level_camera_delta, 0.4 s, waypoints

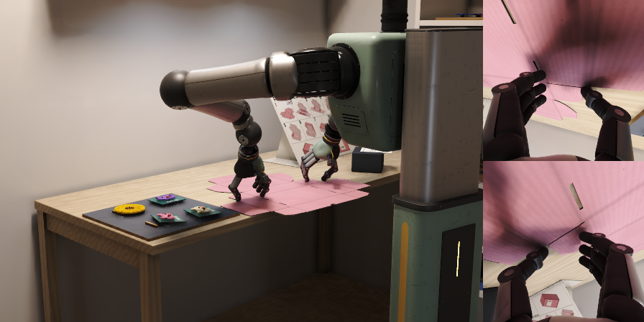R 254 537 2270, -29 89 36, -95 -22 -22, 49, tips 0 -34 145, 23 33 146, 0 33 146, -23 33 146. L 19 535 2040, 0 88 47, -87 23 -43, 56, tips 0 38 145, 23 -36 146, 0 -36 146, -23 -36 146. Base. Camera 563, 0 21 98, 100 1 0

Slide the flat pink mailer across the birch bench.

R503500497500499500505t500495501i500501500m500501500r500501500 L499498501501500498499t500500500i500500500m500500500r500500500 B500500500
